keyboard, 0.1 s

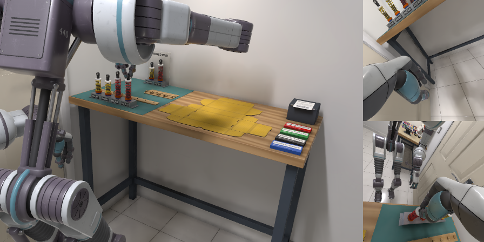R -222 331 1391, 2 100 0, -82 1 -58, 0, tips 19 45 153, 25 67 155, 9 54 90. L -441 645 1131, 0 100 0, -19 0 -98, 20, tips 22 -38 153, 30 -78 154, 6 -78 154. Base. Camera 1333, 2 36 93, 100 -6 0

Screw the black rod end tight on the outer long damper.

R> e5 middle 0 0 -2
